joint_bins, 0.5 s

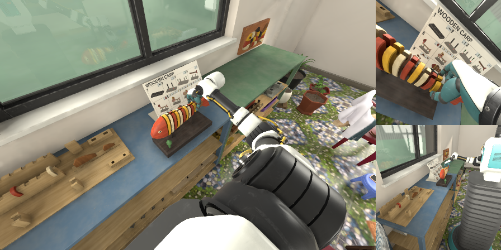R joints 11 51 90 52 -65 1, 486 -508 179, -1 3 -100, 100 0 -1, 25, tips 16 18 124, 15 71 126, 6 45 63, -10 43 56, -22 42 51. Torso joints 440. Base. Head -43 49. Camera 49 -59 740, 48 -44 -76, -68 -73 0

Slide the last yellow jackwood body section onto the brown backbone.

133 133 110 166 132 117 27 128 128 128 128 128 128 128 128 128 128 128 128 128 128 128 128 128 128 128 128 128
